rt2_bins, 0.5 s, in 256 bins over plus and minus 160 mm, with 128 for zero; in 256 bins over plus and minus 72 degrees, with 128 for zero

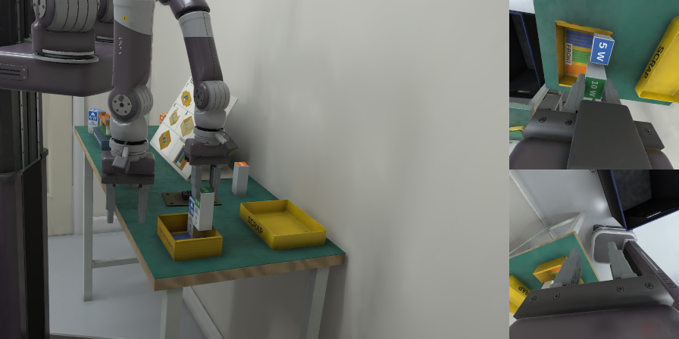R 237 -370 944, -1 1 -100, -97 -26 1, 47. L 370 -169 932, 1 0 -100, 90 43 0, 32. Base. Camera 449 -1311 1367, 2 95 -31, 99 1 10

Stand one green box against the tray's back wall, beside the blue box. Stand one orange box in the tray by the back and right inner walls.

0 128 128 128 128 128 128 127 130 130 98 128 128 128 176 128 128 128
